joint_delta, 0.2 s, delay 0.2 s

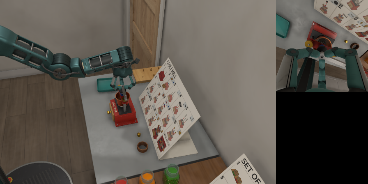R joints 26 46 59 40 -103 98, 583 -176 187, -1 -2 -100, -41 -91 2, 15, tips 0 -15 136, 14 8 136, -14 8 136. Torso joints 783. Base. Camera 73 -986 1025, 44 59 -67, 82 -58 3

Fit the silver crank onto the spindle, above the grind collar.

R497509473491507496485t500507496i480493484m519493485 B500500500
